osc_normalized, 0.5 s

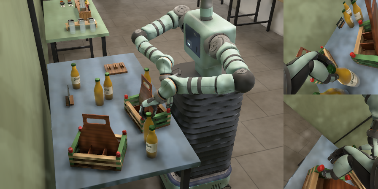R 306 224 132, 0 0 -100, 24 97 0, 32, tips 12 17 105, 18 62 105, 3 62 105. L 447 330 162, 0 0 -100, -92 40 0, 18, tips 12 -22 105, 18 -54 106, 3 -52 105. Base. Camera 802 1418 1019, -24 -81 -54, -96 29 -1

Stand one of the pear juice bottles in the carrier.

[0.125, -0.115, 0.587, -0.001, 0.000, -0.051, -0.34, 0.000, -0.038, 0.000, 0.000, 0.037, 0.000, -0.005, 0.038, 0.000, -0.001, -0.094, 0.409, -0.004, -0.012, -0.107, 0.96, 0.000, 0.000, 0.000, 0.000, 0.000, 0.000, 0.000, 0.000, 0.000, 0.000, 0.000, 0.000]
